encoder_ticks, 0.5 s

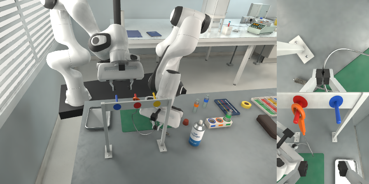R joints 7 -21 21 145 -44 26 74, 519 -134 259, 68 -11 -73, -16 -99 0, 54. L joints 1 28 29 124 -22 2 -181, 608 9 56, 35 -38 -86, -73 -69 1, 3. Camera 1119 -269 663, -77 27 -57, 31 95 3
2124,1810,2288,3697,1542,2340,2888,54,2058,2365,2372,3462,1793,2071,-13,3

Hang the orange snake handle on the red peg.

2254,1634,2113,3803,1758,2451,2623,54,2344,2311,2113,3423,1775,2112,270,0
